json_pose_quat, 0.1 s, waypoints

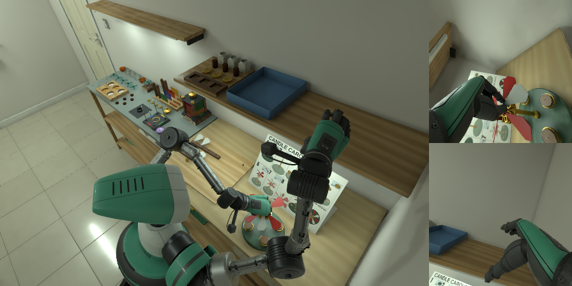R 465 -303 676, 63 44 -64, 73 -5 68, 96, tips 15 -12 123, 21 106 124, 4 106 125, -13 107 122, -28 104 102. L 413 -201 198, 38 9 -92, -58 80 -16, 0, tips 15 -39 124, 17 -54 126, 7 -44 67, -10 -42 60, -22 -41 55. Base. Camera -23 -514 1133, 43 58 -70, 75 -66 -9
{"right": {"position": [0.465, -0.303, 0.676], "rotation": [0.102, 0.594, 0.683, 0.412], "gripper": 0.096, "thumb": [0.015, -0.012, 0.123], "index": [0.021, 0.106, 0.124], "middle": [0.004, 0.106, 0.125], "ring": [-0.013, 0.107, 0.122], "little": [-0.028, 0.104, 0.102]}, "left": {"position": [0.413, -0.201, 0.198], "rotation": [0.199, -0.315, 0.928, -0.018], "gripper": 0.000, "thumb": [0.015, -0.039, 0.124], "index": [0.017, -0.054, 0.126], "middle": [0.007, -0.044, 0.067], "ring": [-0.010, -0.042, 0.060], "little": [-0.022, -0.041, 0.055]}, "base": [0.000, 0.000, 0.000]}

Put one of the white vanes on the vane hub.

{"right": {"position": [0.466, -0.303, 0.676], "rotation": [0.099, 0.595, 0.681, 0.414]}, "left": {"position": [0.413, -0.201, 0.196], "rotation": [0.195, -0.315, 0.929, -0.018], "thumb": [0.015, -0.038, 0.124], "index": [0.016, -0.056, 0.126]}}
